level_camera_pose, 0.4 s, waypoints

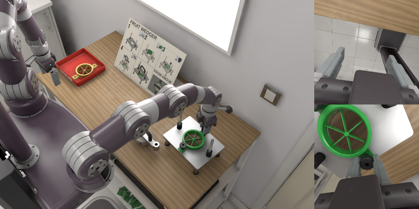R 222 1115 759, 0 100 0, -24 0 97, 30. L -481 975 946, 0 100 1, 70 1 -71, 94. Base. Camera 2129, 0 78 63, 100 0 0
R555779440500600500476500597030 L380744487500600501570501429094 B500500500

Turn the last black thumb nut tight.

R555779440500600499533501594000
